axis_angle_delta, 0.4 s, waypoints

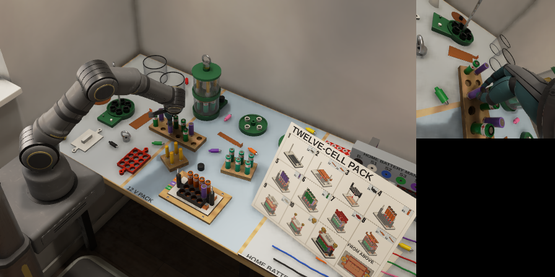R 515 -88 891, 0 0 -100, 71 70 0, 5, tips 13 28 104, 13 53 105, 6 37 56. Base. Camera -459 -913 2029, 60 40 -69, 56 -83 0

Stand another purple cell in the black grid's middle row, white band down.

position: 0.0 -0.1 5.5; gripper: 0.0; thumb: 0.1 0.8 -0.2; index: 0.1 -0.8 -0.2; middle: 0.0 0.0 -0.2
base: 0.0 0.0 0.0
